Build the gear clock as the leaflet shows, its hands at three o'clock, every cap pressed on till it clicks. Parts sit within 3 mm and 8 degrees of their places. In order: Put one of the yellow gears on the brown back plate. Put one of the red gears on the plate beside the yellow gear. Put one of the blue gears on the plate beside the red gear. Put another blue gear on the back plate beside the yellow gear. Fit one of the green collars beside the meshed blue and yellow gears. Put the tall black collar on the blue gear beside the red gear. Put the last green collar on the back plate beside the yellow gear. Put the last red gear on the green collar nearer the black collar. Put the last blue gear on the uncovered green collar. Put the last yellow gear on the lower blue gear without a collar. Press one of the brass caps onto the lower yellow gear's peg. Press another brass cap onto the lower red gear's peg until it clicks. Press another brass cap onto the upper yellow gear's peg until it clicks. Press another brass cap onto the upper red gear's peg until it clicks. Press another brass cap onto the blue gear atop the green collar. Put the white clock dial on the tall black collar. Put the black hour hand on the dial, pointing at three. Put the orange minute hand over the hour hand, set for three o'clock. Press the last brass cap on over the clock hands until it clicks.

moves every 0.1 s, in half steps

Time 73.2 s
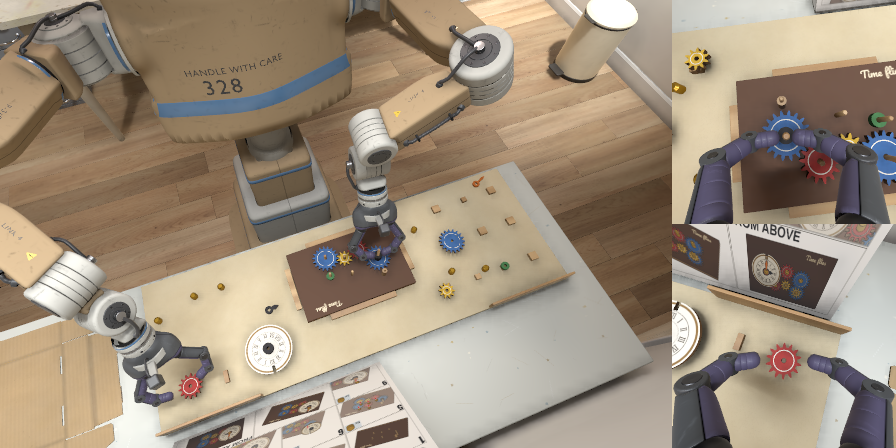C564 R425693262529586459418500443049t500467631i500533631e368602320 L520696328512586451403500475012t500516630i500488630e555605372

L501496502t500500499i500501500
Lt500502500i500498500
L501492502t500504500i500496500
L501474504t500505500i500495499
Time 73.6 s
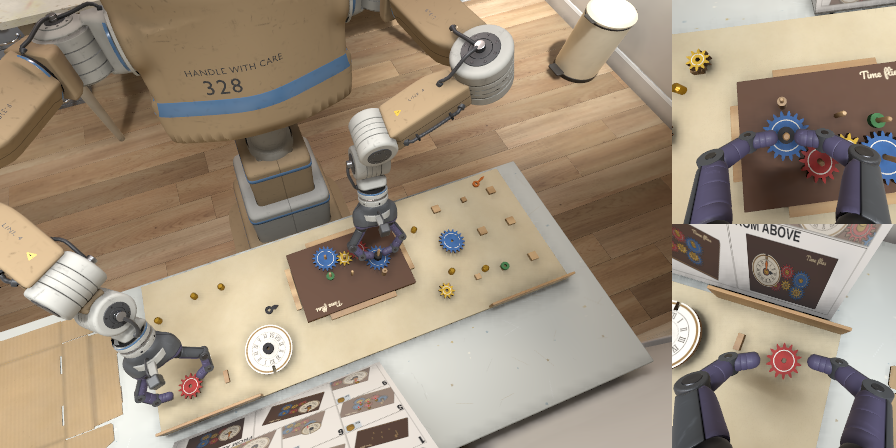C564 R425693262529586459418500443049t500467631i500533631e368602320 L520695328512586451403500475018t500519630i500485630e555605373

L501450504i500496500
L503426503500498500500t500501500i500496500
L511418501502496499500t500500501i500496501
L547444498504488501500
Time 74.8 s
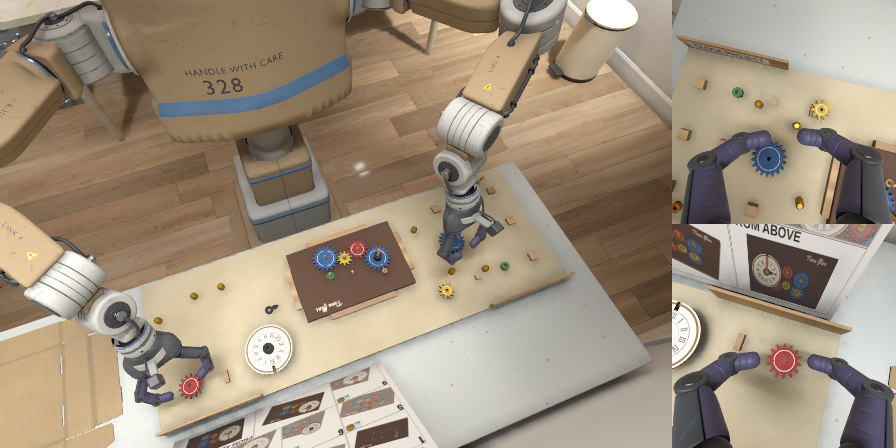C564 R425693262529586459418500443049t500467631i500533631e368602320 L567684324525591467421500439027t500522631i500479631e574596389

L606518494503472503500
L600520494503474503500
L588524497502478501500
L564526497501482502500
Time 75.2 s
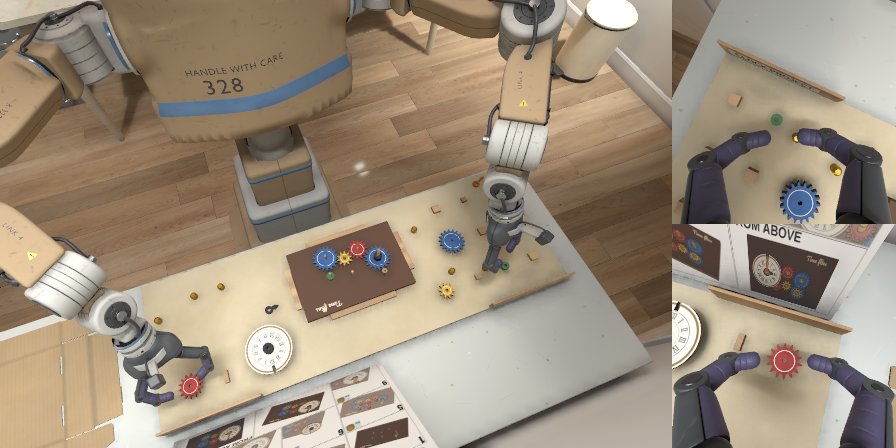C564 R426693262529586459418500443049t500467631i500533631e368602320 L585688323528592474432500427027t500522631i500479631e575601390

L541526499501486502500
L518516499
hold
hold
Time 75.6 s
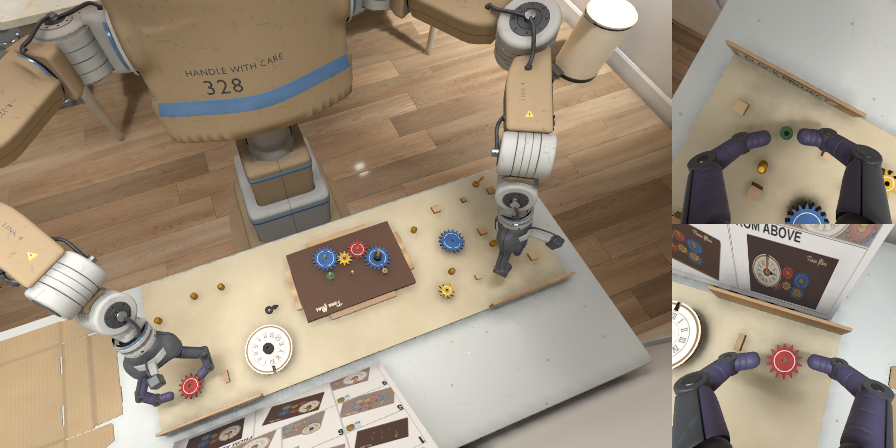C564 R426693262529586459418500443049t500467631i500533631e368602320 L591692323528593476436500423027t500522631i500479631e575604389

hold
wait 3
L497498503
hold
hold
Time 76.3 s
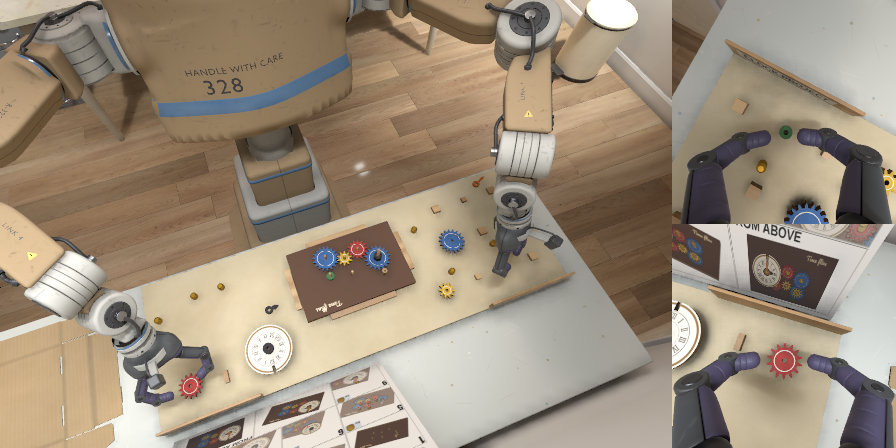C564 R425693262529587459418500443049t500467631i500533631e368602320 L590693323528593476436500423027t500522631i500479631e575604389

L499496502
hold
L499502502
L496514501
L496522501
L497524503
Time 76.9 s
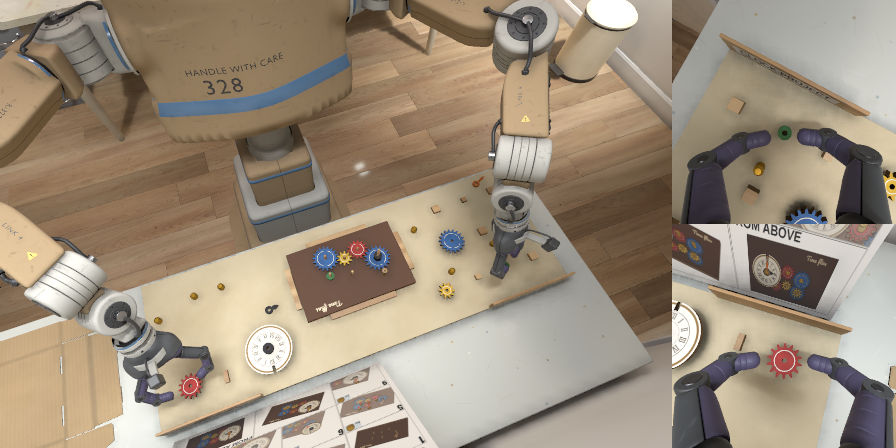C564 R425693262529587459418500443049t500467631i500533631e368602320 L590695322528593476436500423027t500522631i500479631e574605388

L499520502499500498500t500495500i500505500
L499514502
L499506502t500495500i500505500
Lt500497500i500505500
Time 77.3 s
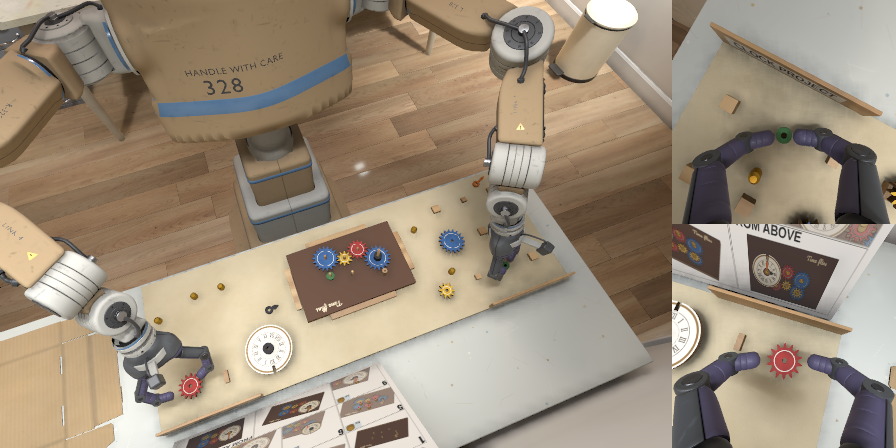C564 R425693262529587459418500443049t500467631i500533631e368602320 L590699322529593476436500423018t500517630i500483631e574608387

Lt500497500i500505500
Li500505500
Lt500497500i500505500
Lt500501499i500501499
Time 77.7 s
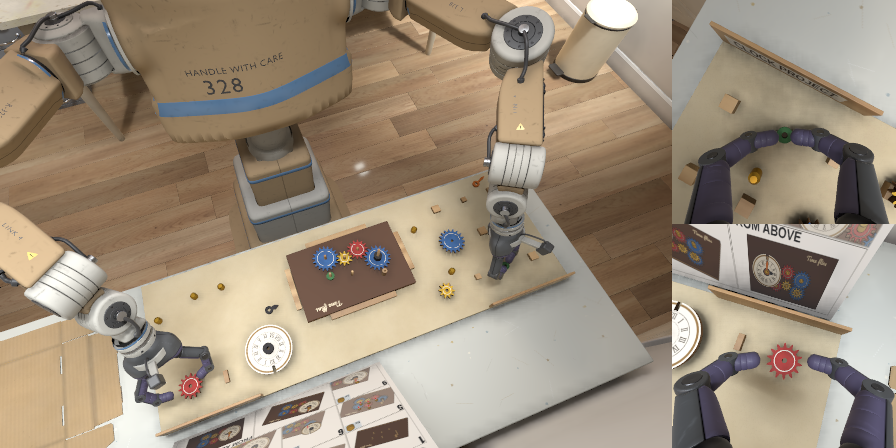C564 R425693262529586459418500443049t500467631i500533631e368602320 L590699322529593476436500423011t500515631i500487631e574608387

Lt500497497i500506496
Lt500494495i500510493
Lt500492495i500512493
hold
Lt500494497i500509496
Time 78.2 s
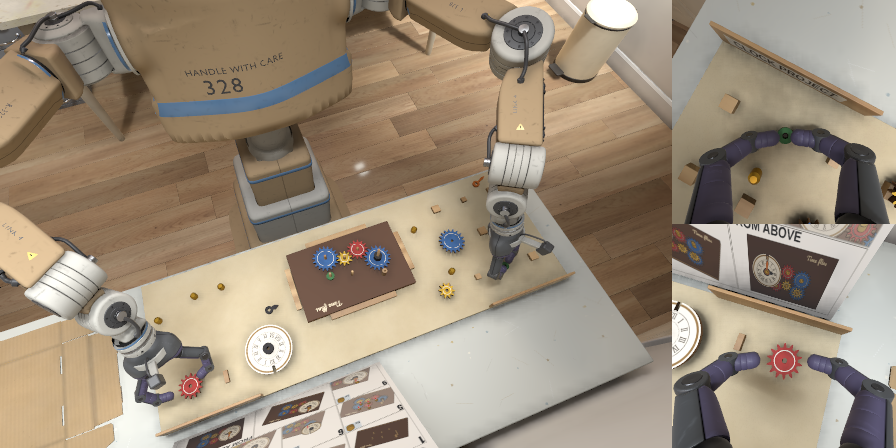C564 R425693262529587459418500443049t500467631i500533631e368602320 L590699322529593476436500423011t500515630i500488630e574608387

Lt500496498i500506497
hold
hold
L499494502
L497482503
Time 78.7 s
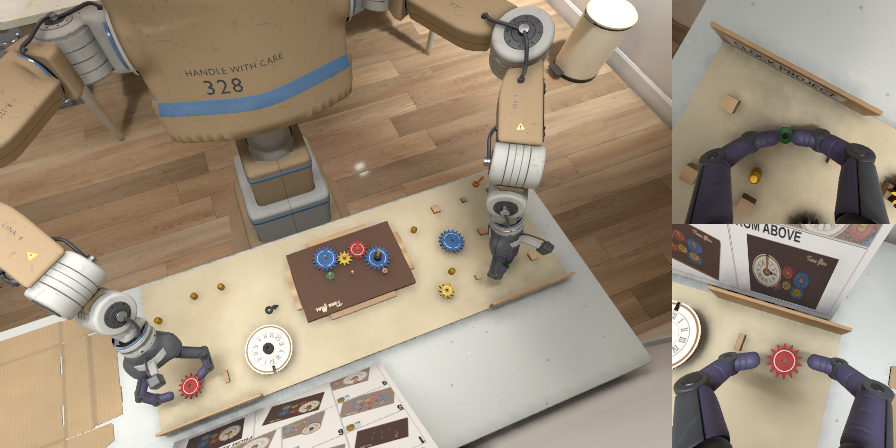C564 R425693262529587459418500443049t500467631i500533631e368602320 L590699322529593476436500423011t500515630i500488630e574608387

L494462502
L478450502500502500500
L449446501501504502500
L423450498501506502500i500507497
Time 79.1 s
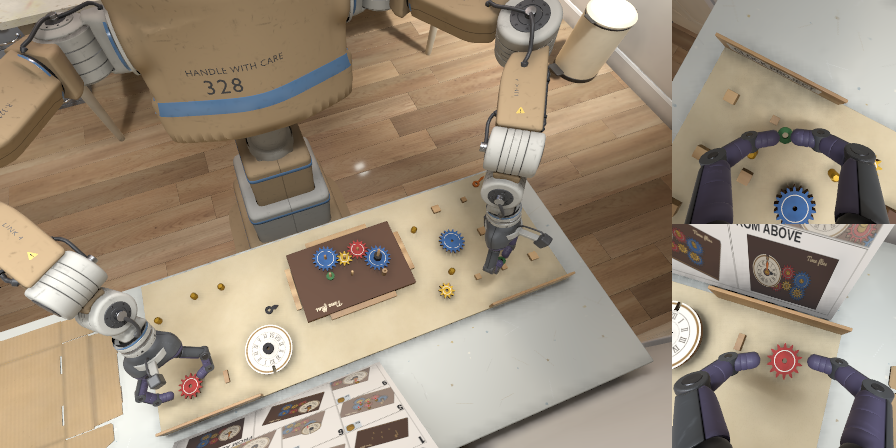C564 R426693262529586459418500443049t500467631i500533631e368602320 L583689322528593475435499424011t500515630i500488630e574602388

L408456498502508499500t500495497i500508496
L398466497502508499500t500494497i500509495
L396474497502506501500t500493496i500511494
L394478498501506502500t500492496i500512493e452480461
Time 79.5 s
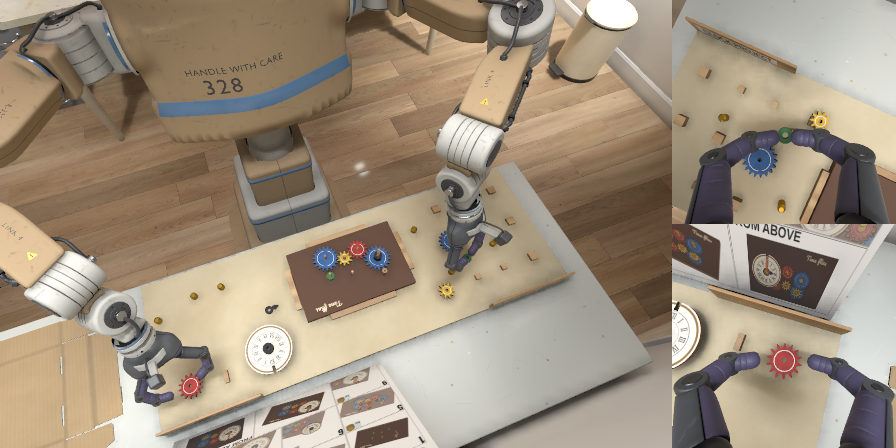C564 R425693262529587459418500443049t500467631i500533631e368602320 L562683321527593474431500428011t500515630i500488631e568598383

L394482498501506502500t500491495i500513492
L392486498501508502500t500494497i500509495e437480457
L392490498502508501500t500496498i500506497e428480457
L396494497500506500500e423478461
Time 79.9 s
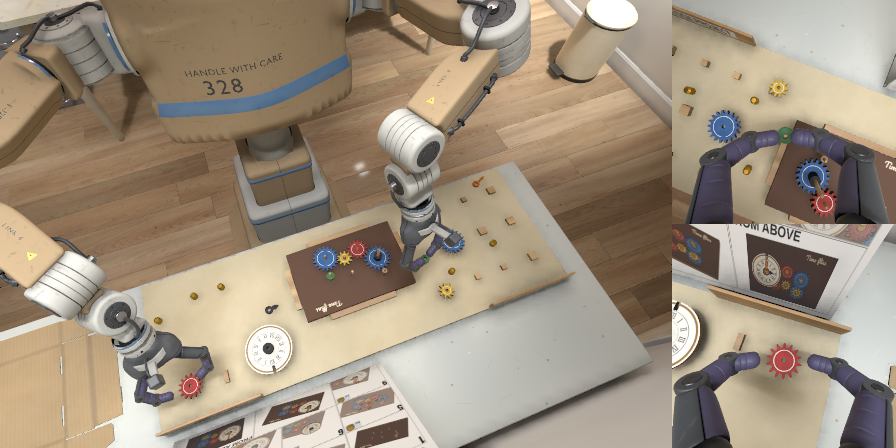C564 R425693262529587459418500443049t500467631i500533631e368602320 L539681320525593473427500432011t500515630i500488631e557593375

L394498498500506500500e420484464
L396502499501508502500
L394506498501508502500
L402516499501506502500
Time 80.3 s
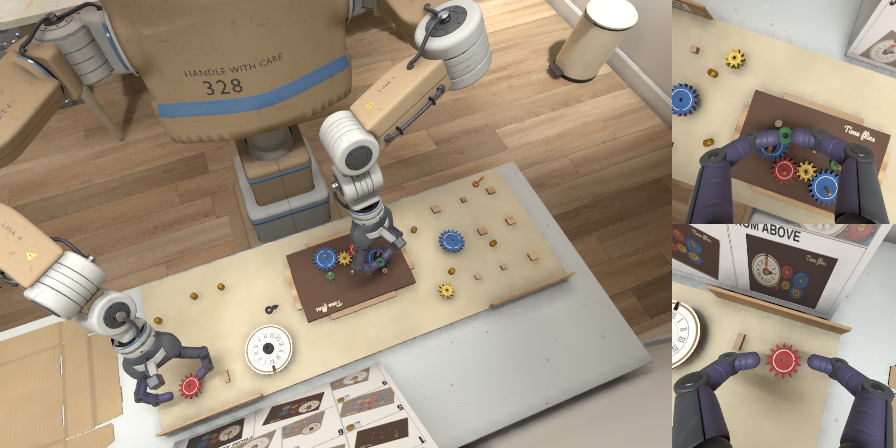C564 R425693262529586459418500443049t500467631i500533631e368602320 L517682319523593472424500435011t500515630i500488631e540592368

L413528501501506502500
L436534501501506502500
L465540501
L490532503
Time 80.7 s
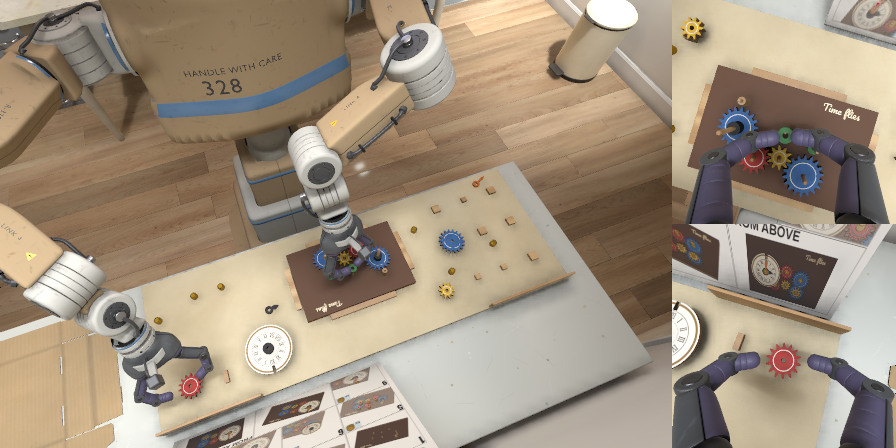C564 R425693262529586459418500443049t500467631i500533631e368602320 L505690318522594472422500437011t500515630i500488631e528598364

L499514502
hold
hold
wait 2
L503498503
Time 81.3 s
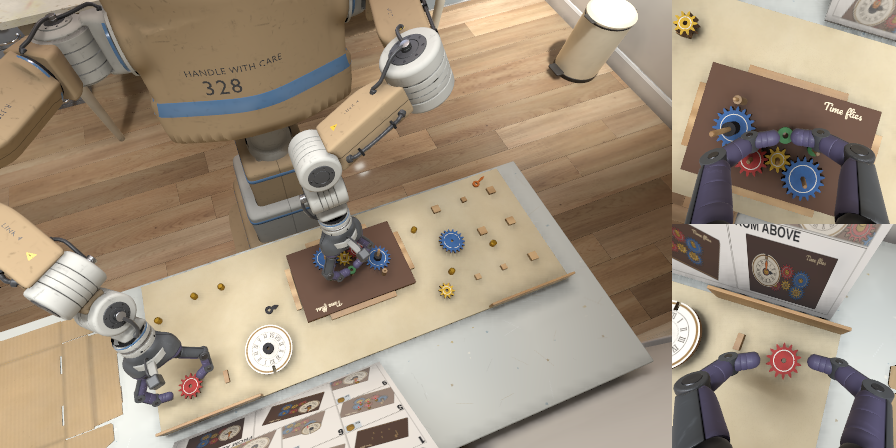C564 R425693262529586459418500443049t500467631i500533631e368602320 L505691318522594472422499438011t500515630i500488631e528599364

L505498503
hold
L503498503
hold
hold
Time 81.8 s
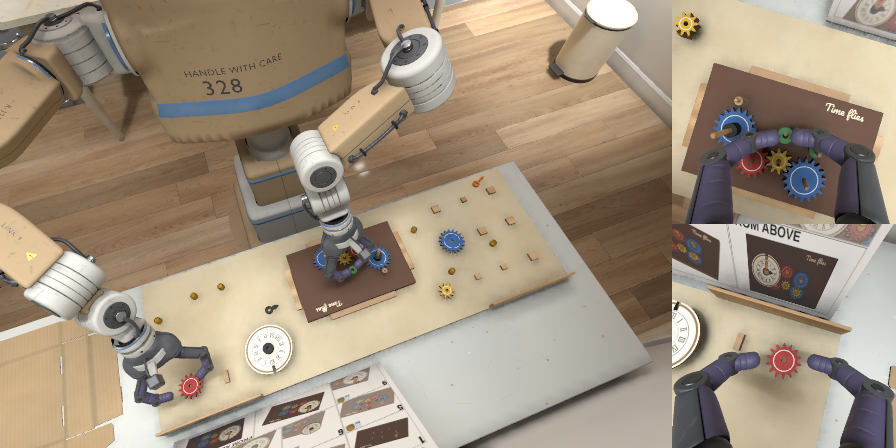C564 R425693262529586459418500443049t500467631i500533631e368602320 L506691318522594472422499438011t500515630i500488631e528599364

R499508502 L501498504498500499500
R499518502 L502500506
R499524502 L502504506
R501522502 L501506504
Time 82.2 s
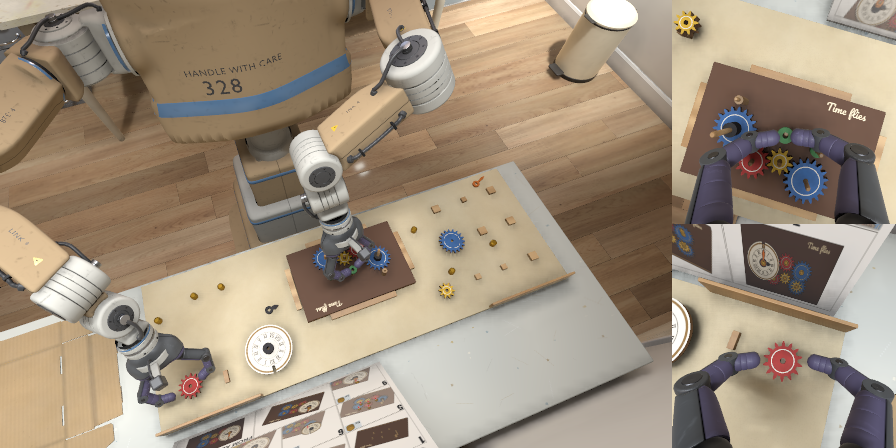C564 R425697262529587459418500443049t500467631i500533631e368604319 L506692319522593471422499438011t500515630i500488631e528600364

R501516504 L501512502
R501508504t500505499i500495499 L501516502
R501504504 L501518504
R501504502 L501518504
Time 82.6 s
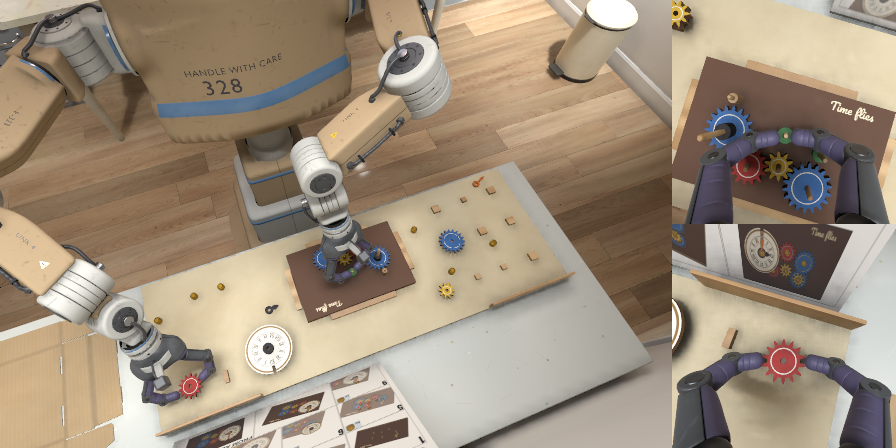C564 R425700262529587459418500443041t500471630i500529631e369606319 L505696319522593471422499438011t500515630i500488631e528602364

Rt500507500i500495500 L503514503
Rt500503499i500498499 L503508503
Rt500506498i500492497 L501504504
Rt500508496i500487494 L501500504t500495497
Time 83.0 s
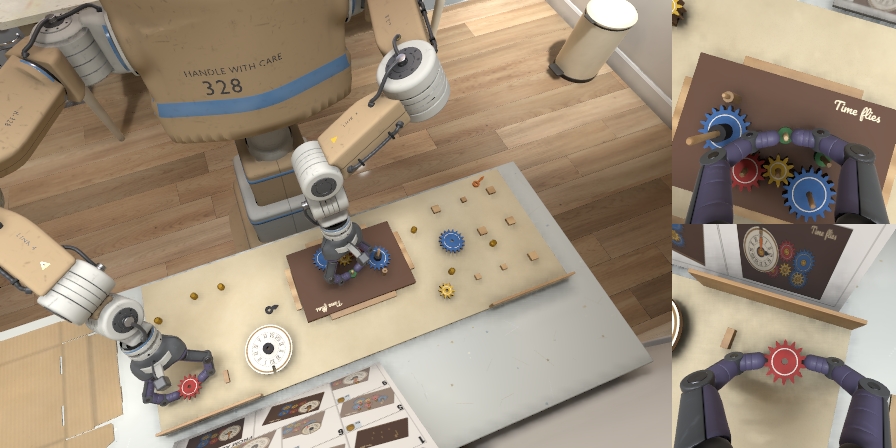C564 R425700262529586459418500443039t500472630i500528630e369606319 L505698319522593471422499438011t500515630i500488631e527604364

Rt500509496i500485494 Lt500496497
Ri500486495
Ri500487496
hold
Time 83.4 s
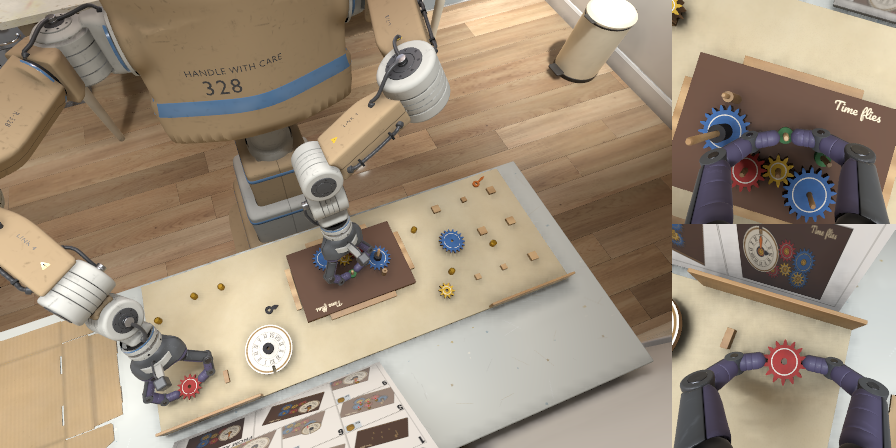C564 R425700262529587459418500443038t500472630i500527629e369606319 L506698319522593471422499438011t500515630i500488631e527604364

R503492503t500510496 Lt500497498i500504498
R508476508 Lt500499499i500501499
R519460516500498500500 Lt500501500i500499500
R544460532499494498500 L501494504t500504500i500497500
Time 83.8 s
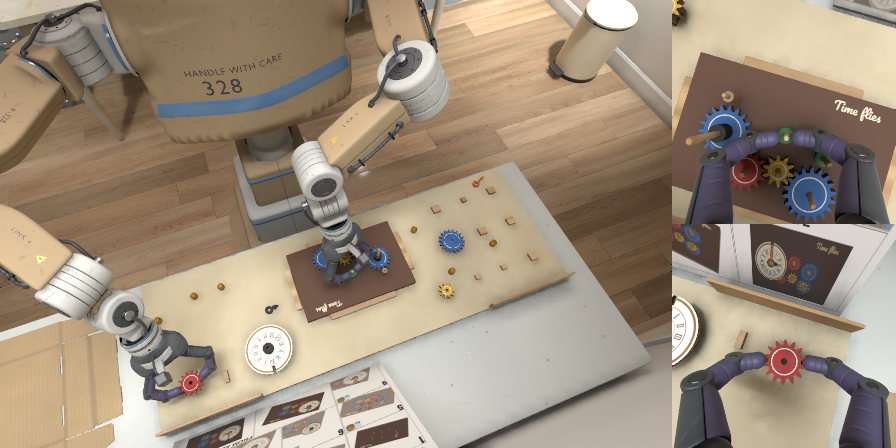C564 R427695264529586459419500442037t500472631i500527629e369604319 L506698319522593471422499438011t500516630i500488630e528604364

R569466548501492498500 L501492504t500506500i500494500
R585476560501490498500 L501472502i500493500
R589480563501490498500t500510495i500488497 L502450501t500502500
R590486567501490498500 L503424503500502500500
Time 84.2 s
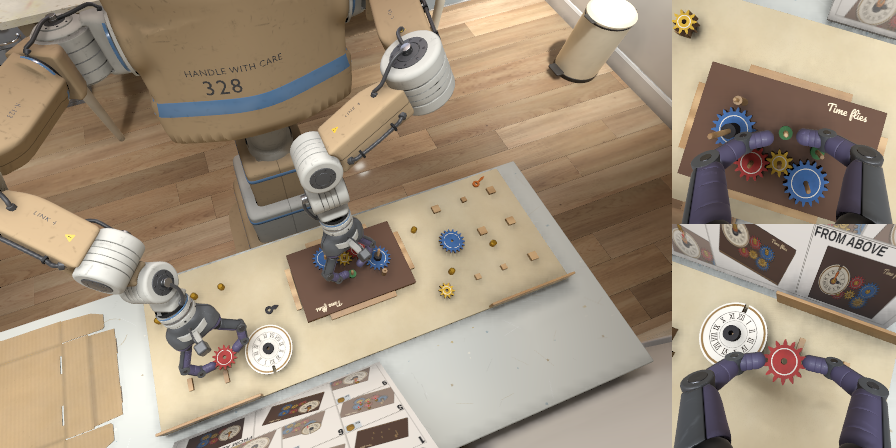C564 R445691276534586462423502436037t500472631i500527629e376601318 L506691319522593471422499438023t500521630i500481630e528600364

R590488567501490498500e565492495 L510414508499506498500t500503500i500495500e514434513
R593490568501490498500 L546430519497512497500t500513502i500484505e549438522
R593490568501490498500 L585460531495520495500t500516507i500483507e591460531
R592494566501490498500 L605488538495526497500t500512506e610480541
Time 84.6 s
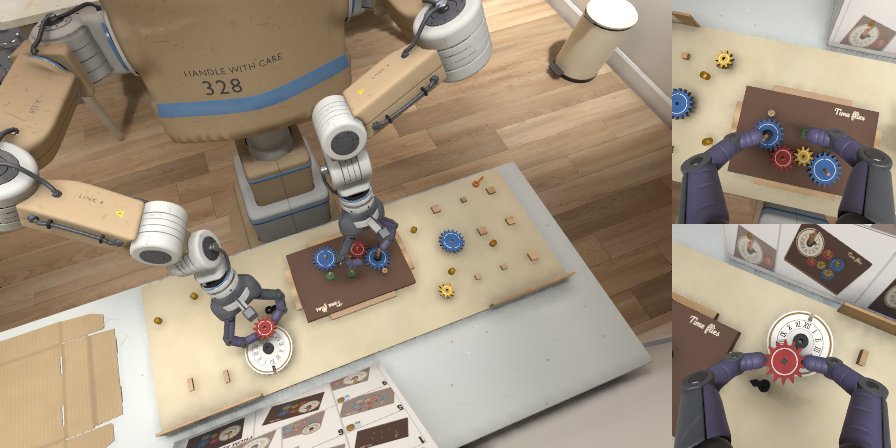C564 R464690289538586465428504431038t500473631i500527630e389600317 L517679323521592465415499447050t500534634i500467636e539588369

R595494568501490498500 L610500541495528497500
R593496568501490496500 L607508542495528495500
R590496565501490496500 L604512540495526495500
R588498565501490498500 L604516538495526497500
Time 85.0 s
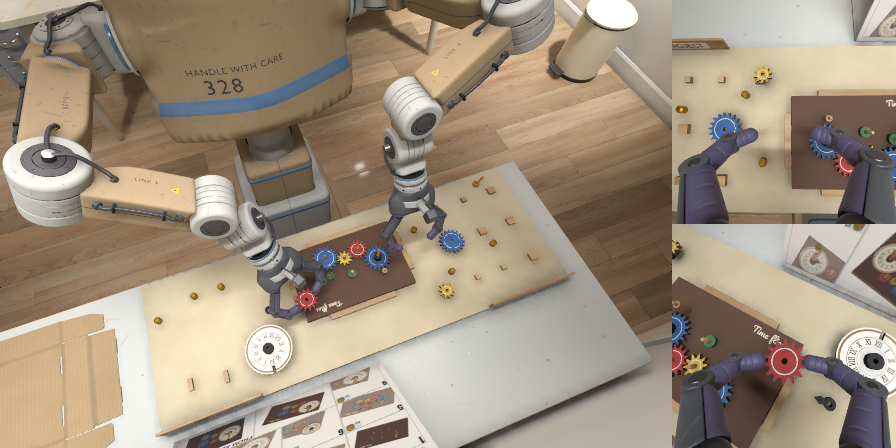C564 R484690303542585469433506426038t500473631i500527630e405601320 L540681330516589458406500465056t500536637i500463637e564588382

R588500565501490498500 L601520537493526498500
R585502562501490496500 L594526535493524498500t500501500e595552605
R577506556499490496500 L585532531493522498500e578560603
R559508544499492498500 L562534523495518497500e549546580
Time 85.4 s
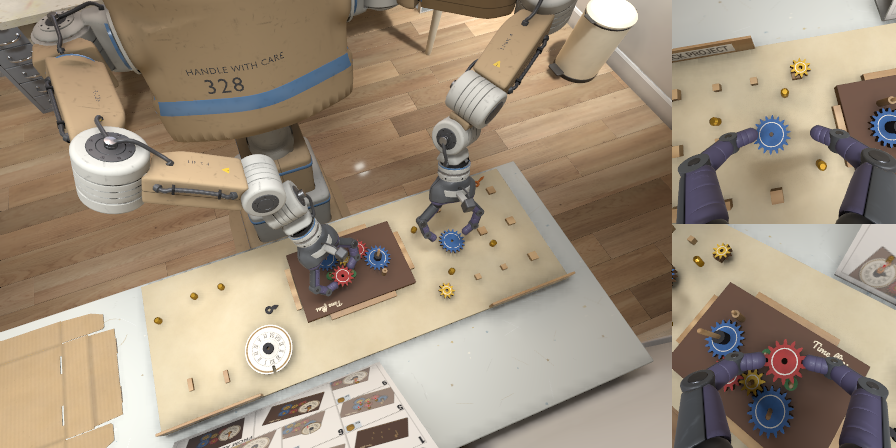C564 R502691316545585473439508421038t500473631i500527630e421604325 L560688337509587452402500481057t500537637i500463637e584597403

R540508533501496498500 L537530515496514499500
R517506518501498498500 L515518508498508499500
hold
hold
